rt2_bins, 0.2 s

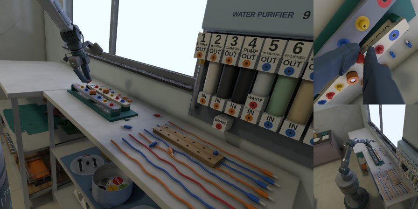R 459 536 945, 35 15 -93, 65 67 35, 12. Base. Camera 292 -493 1197, 50 80 -33, 87 -48 15

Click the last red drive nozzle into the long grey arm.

0 116 158 125 120 116 79 230 128 128 128
